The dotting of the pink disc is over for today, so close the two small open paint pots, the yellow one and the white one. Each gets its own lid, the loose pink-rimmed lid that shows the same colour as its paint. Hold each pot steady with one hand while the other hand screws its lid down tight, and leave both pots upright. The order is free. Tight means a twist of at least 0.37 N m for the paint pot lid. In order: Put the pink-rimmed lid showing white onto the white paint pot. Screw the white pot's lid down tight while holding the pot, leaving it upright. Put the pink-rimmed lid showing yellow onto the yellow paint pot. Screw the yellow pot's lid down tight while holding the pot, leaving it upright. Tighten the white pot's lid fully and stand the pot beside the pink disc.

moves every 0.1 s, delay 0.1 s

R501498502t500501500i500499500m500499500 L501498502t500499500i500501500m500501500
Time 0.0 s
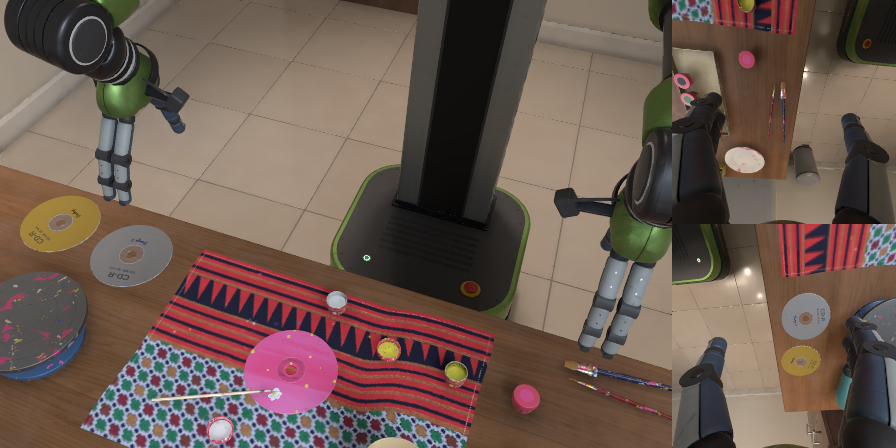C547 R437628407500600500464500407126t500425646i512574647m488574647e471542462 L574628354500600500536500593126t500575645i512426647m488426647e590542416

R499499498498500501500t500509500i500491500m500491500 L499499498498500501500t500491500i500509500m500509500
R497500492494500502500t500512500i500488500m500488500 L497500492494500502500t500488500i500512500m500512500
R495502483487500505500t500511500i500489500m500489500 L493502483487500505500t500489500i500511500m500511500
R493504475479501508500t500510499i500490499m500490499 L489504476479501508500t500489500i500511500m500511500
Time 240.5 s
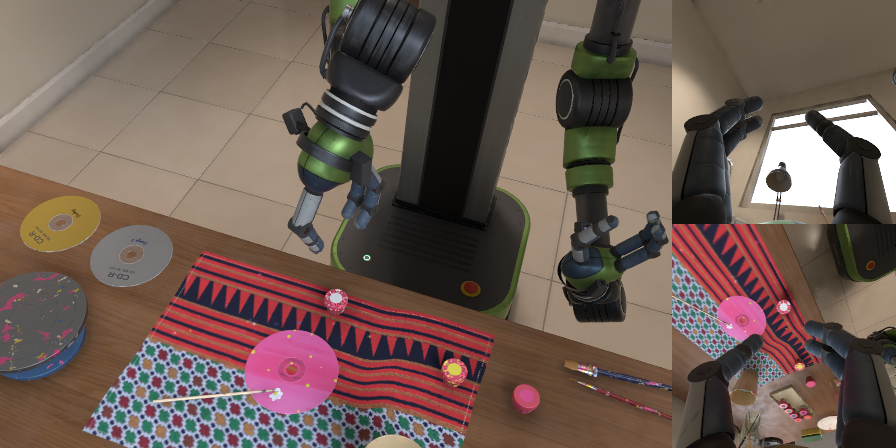C547 R499627375501600501572498570046t500468646i512531646m488531646e509620457 L600646394513402485401488493047t500533646i512469647m488469646e610648470

done
